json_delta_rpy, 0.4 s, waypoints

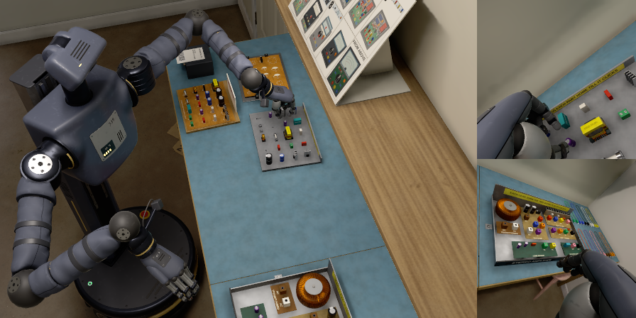R 544 -277 224, 0 0 -100, 100 0 0, 96, tips 15 -12 123, 21 106 124, 4 106 125, -13 107 122, -28 104 102. L 466 508 77, 3 4 -100, -74 -67 -5, 9, tips 14 -30 125, 15 -65 126, 6 -44 74, -10 -40 66, -21 -39 60. Base. Camera 1069 -729 1486, -35 53 -77, 87 50 -6

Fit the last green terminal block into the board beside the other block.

{"right": {"position": {"x": -0.1, "y": -0.1, "z": -0.1}, "rotation": {"roll": 0.1, "pitch": 0.0, "yaw": 0.0}}, "left": {"position": {"x": 57.3, "y": -65.3, "z": -11.2}, "rotation": {"roll": 0.3, "pitch": -0.6, "yaw": -1.9}, "thumb": {"thumb_x": 0.1, "thumb_y": 0.2, "thumb_z": 0.0}, "index": {"index_x": -0.3, "index_y": 0.0, "index_z": -0.1}, "middle": {"middle_x": -0.1, "middle_y": -0.1, "middle_z": 0.0}, "ring": {"ring_x": 0.0, "ring_y": 0.1, "ring_z": 0.0}, "little": {"little_x": 0.3, "little_y": -0.5, "little_z": -0.4}}}
